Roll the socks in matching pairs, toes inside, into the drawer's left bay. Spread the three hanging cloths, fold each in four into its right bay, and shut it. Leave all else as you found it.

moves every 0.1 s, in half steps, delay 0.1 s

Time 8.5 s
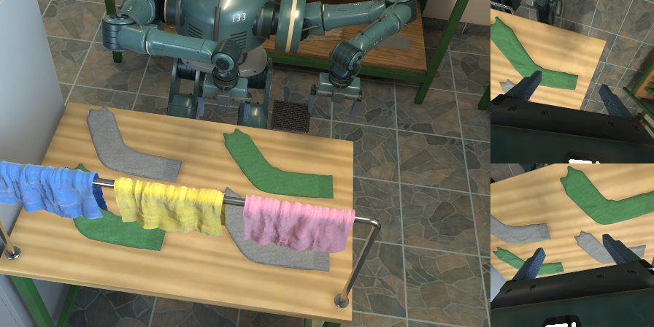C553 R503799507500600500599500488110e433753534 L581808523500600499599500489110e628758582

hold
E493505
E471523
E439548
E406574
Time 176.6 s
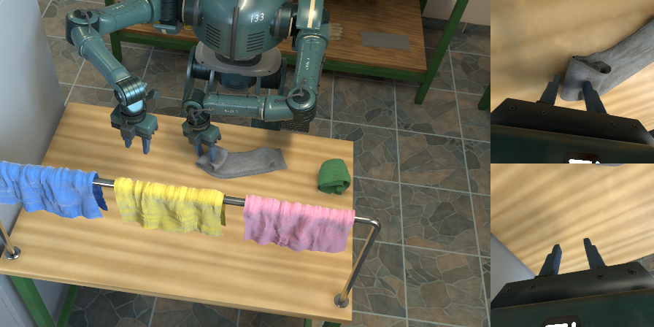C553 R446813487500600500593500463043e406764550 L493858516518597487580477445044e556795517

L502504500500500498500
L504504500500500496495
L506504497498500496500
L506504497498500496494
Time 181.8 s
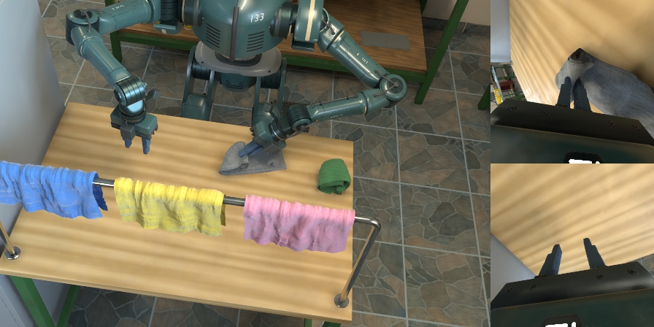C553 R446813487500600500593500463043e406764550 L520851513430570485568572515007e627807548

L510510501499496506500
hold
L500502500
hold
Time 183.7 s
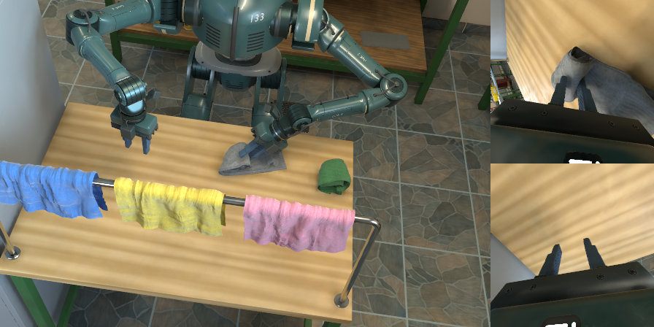C553 R446813487500600500593500463043e406764550 L521851513433572484570569516026e628807549

L502496500503500492500
L508496503503500492500e497486490
L516498502503500490503
L523498505503500490500
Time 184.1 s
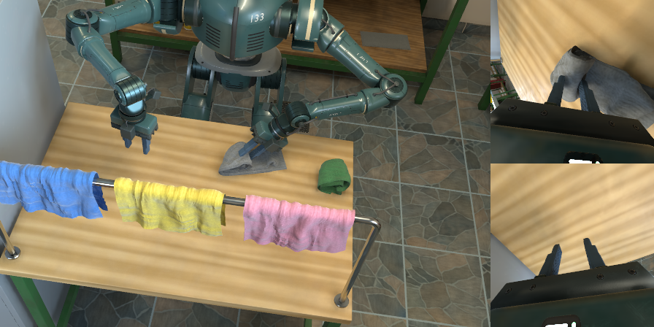C553 R446813487500600500593500463043e406764550 L522850513437576485574565518031e627805547

L525496507503500490500
L523494505503500490500
L517492504503500488506
L510486501504500481500
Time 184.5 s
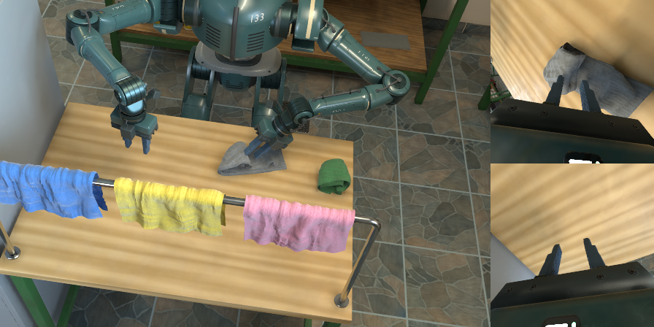C553 R446813487500600500593500463043e406764550 L527849514443581487579559519036e628803547

L504478500505500475503
L500468498507500471500
L496462498506500469503
L494464499506500469500
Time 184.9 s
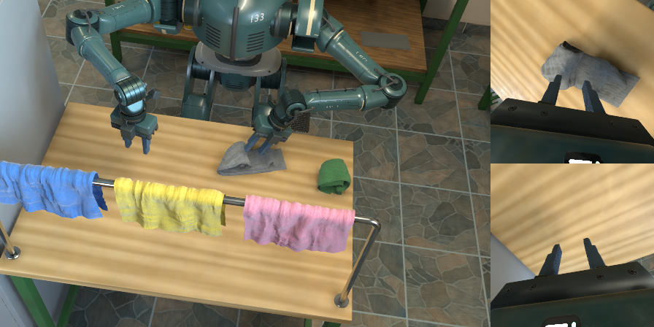C553 R446813487500600500593500463043e406764550 L527844514458590490588543521043e624800541

L492472499506502469500
L490484497506508467500
L486496498504514467504
L480502498502518468500
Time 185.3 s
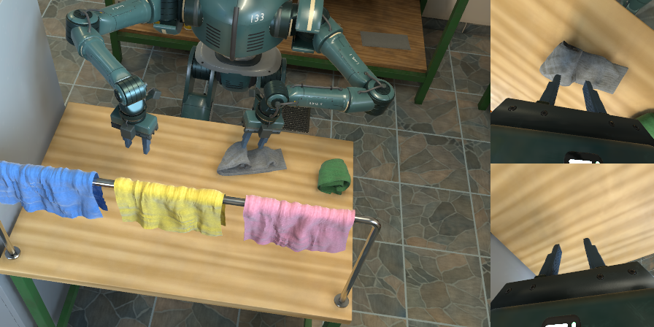C553 R446813487500600500593500463043e406764550 L525839514480598495596520519047e611795529

L471502497502520468500
L463502496502520466500
L457504497502520466504
L453506498502520468500e394474471
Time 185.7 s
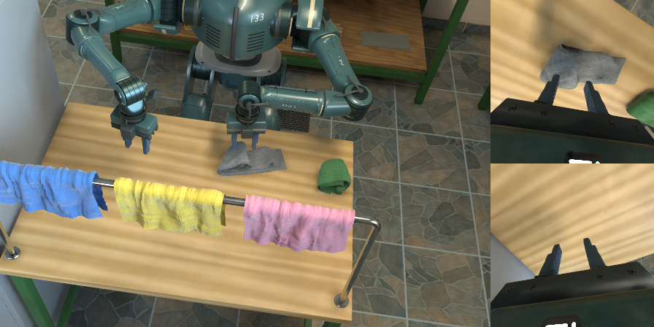C553 R446813487500600500593500463043e406764550 L519839513504600499600496506051e594792520

L455506497503518471500e401466480
L466502498501514478500e424468489
L476500499500510486500e451480496
L488502499e478492499
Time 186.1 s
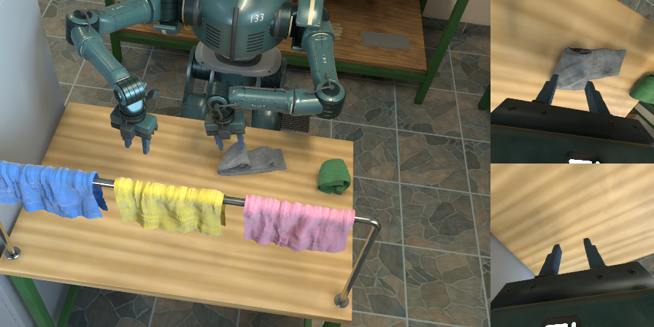C553 R446813487500600500593500463043e406765550 L510840513523597499597477494051e574786515

Le492494499
hold
L500498500500500500500
hold
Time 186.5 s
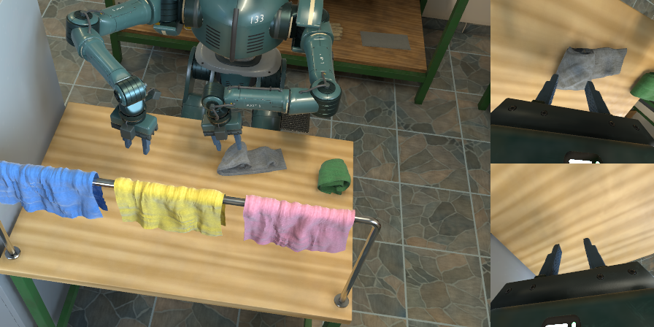C553 R446813487500600500593500463043e406765550 L509841513524597498597476492051e571785515

L500504500500502500500
L500512500500506500500e498496500
L498520498500510500500e500496500
L496528498500514500503
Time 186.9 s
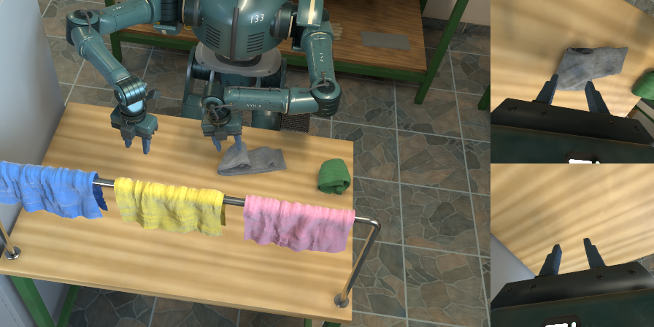C553 R446813487500600500593500463043e406765550 L509842513524597498596475490051e571784515

L496534498500516500500
L496534498500516500500
L498534500500514500500
L498534500500510502500
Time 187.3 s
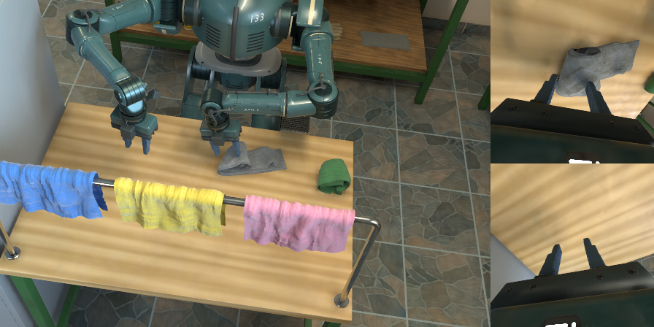C553 R446813487500600500593500463043e406765550 L508849513524597495595475479054e570786515

L500534500500506502500
L500532500
L500524500
L500516500
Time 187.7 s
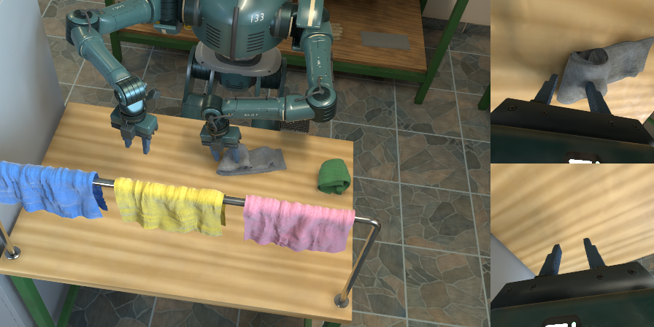C553 R446813487500600500593500463043e406764550 L508856513523597494594476475054e569790516

L500508500
hold
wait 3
L500502500
L502504500
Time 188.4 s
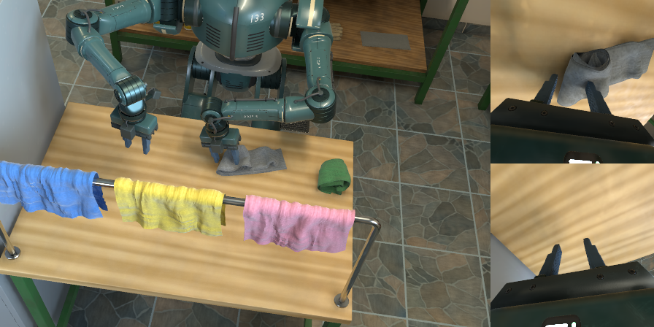C553 R446813487500600500593500463043e406764550 L508857513523597494594476476054e569791516

hold
hold
L500502500
L502504500500500500494
L504504498500500498500
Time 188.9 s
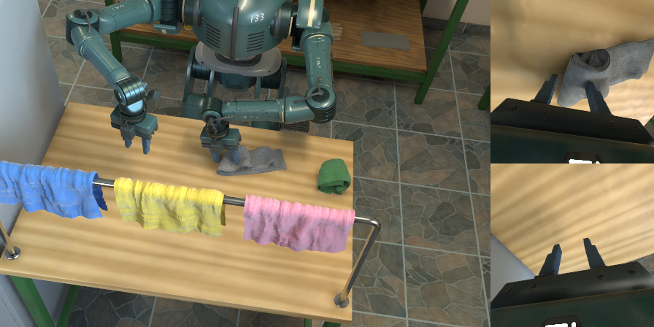C553 R446813487500600500593500463043e406764550 L508857513523597494594476476054e569791516

L506502497498500496494
L506502497497500494500
L506504499499500494494
L506502497499500494500
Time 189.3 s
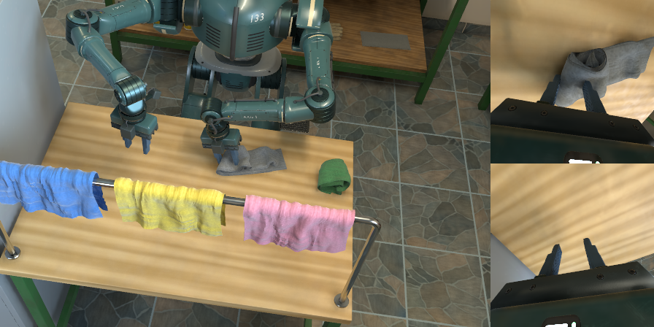C553 R446813487500600500593500463043e406764550 L510858512526596493593473476043e569791516

L504502498500500496495
L506502497497500494500
L506502499497500494495
L506502497497500492500
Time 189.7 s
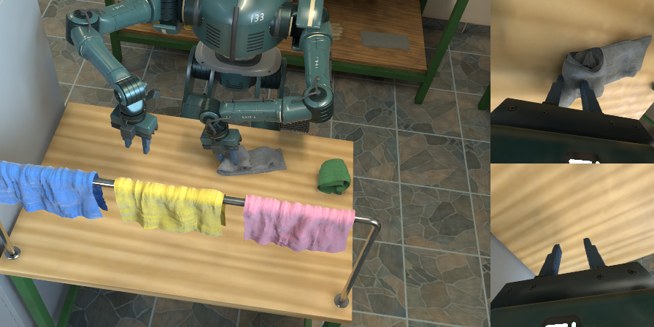C553 R446813487500600500593500463043e406764550 L511858512530595492592469476032e567791516

L506502497499500492495
L506502497499500492500
L506502499497500494490
L506500499497500492500
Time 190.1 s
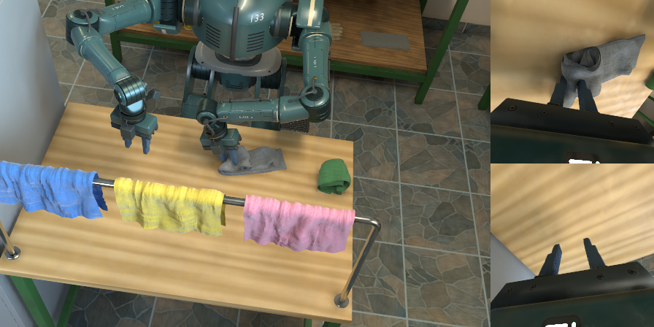C553 R446813487500600500593500463043e406764550 L512857512536593491590463476023e565790516

L506502499497500492494
L506502497499500492500
L506502497499500492495
L504502500497500490495
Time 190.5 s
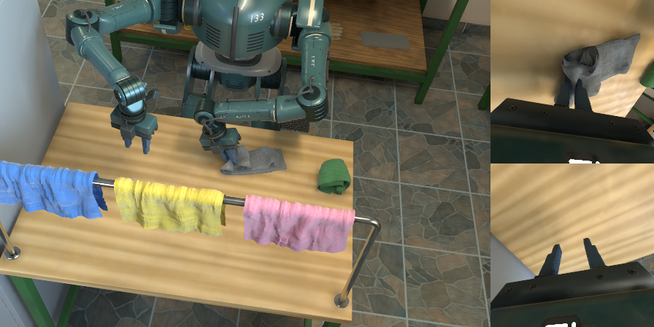C553 R446813487500600500593500463043e406764550 L513857511541591489588458477010e563790516

L504502500497500492500
hold
L502502498500500498500
hold
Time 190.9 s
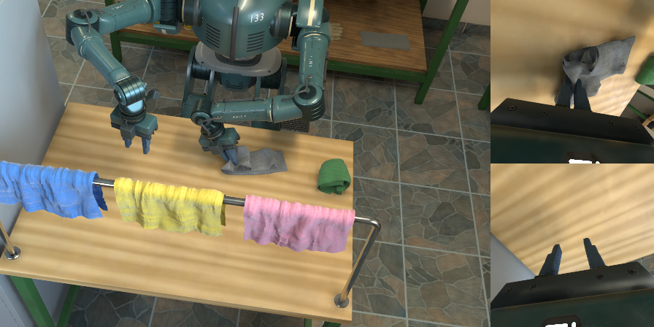C553 R446813487500600500593500463043e406764550 L513857511545589488586454478007e561790516

hold
L502502500
hold
L502500500500498502500
L502496500501498506500e514488498
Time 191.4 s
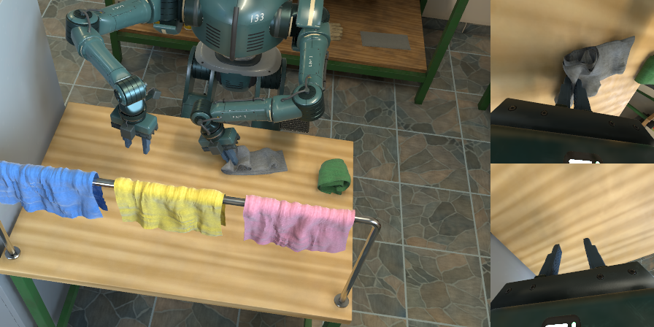C553 R446813487500600500593500463043e406764550 L513857511545588488585453478007e561790516

L504488498504496514500e530474496
L506480499505494522500e548470496
L508478499507492527500e562482498
L508476499508492529500e566486500
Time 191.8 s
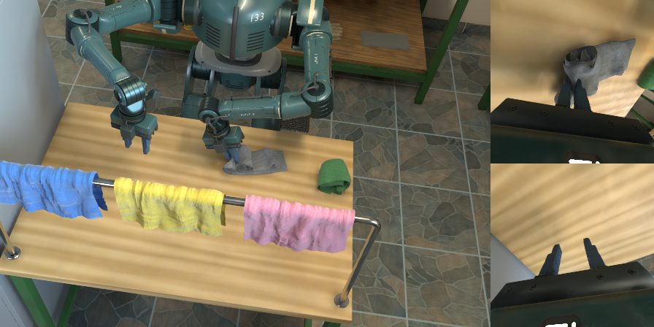C553 R446813487500600500593500463043e406764550 L514854511535593491591464479007e566786515

L508480499508492531500e571498505
L508482501506490532500e574506509
L510484501506490532500e574512513
L512490503504490530500e573522517
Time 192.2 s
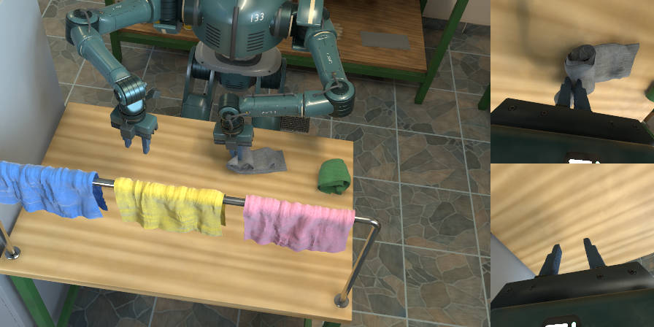C553 R446813487500600500593500463043e406764550 L516850511513599497598487484007e581785516

L512490501504488530500
L512490501502486530500
L514492502502488530500
L517492504502488530500
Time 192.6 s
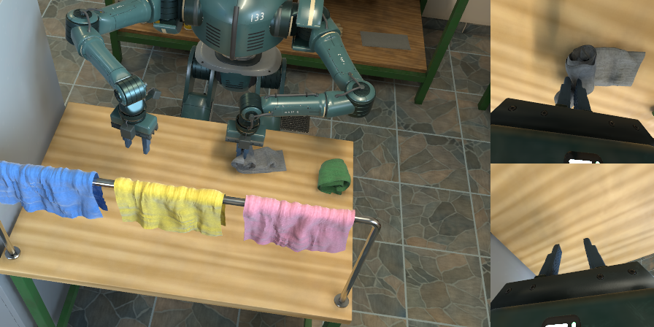C553 R446813487500600500593500463043e405764550 L519848511492600499599508493007e596789520

L519492504504488530500
L517494504504488530500
L518496502502488530500
L519496504502486530500
